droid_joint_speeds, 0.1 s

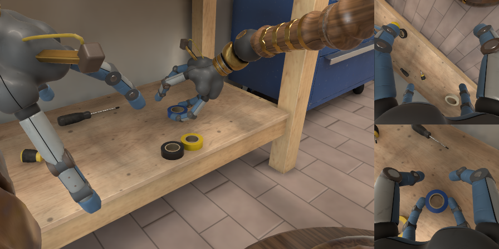R joints 9 16 3 52 54 -46 53, 776 -204 75, 60 48 -64, 9 -84 -54, 83, tips 0 -50 179, 51 0 179, 2 52 179, -51 -2 179. L joints -33 -20 32 125 30 -94 1, 450 195 260, 19 -35 -92, -96 11 -24, 195, tips 0 110 179, 110 0 179, 0 -110 179, -110 0 179. Torso joints 134. Camera 62 281 487, 69 -53 -50, -61 -79 0

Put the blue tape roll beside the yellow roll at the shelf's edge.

[0.18, -0.34, 0.03, 0.54, -0.13, -0.54, -0.08, 0.65, 0.000, 0.000, 0.000, 0.000, 0.000, 0.000, 0.000, 0.000, 0.000, 0.000, 0.000, 0.000, 0.00, 0.00, 0.00, 0.00, 0.00, 0.00, 0.00, 0.00, 0.000, 0.000, 0.000, 0.000, 0.000, 0.000, 0.000, 0.000, 0.000, 0.000, 0.000, 0.000, 0.000]
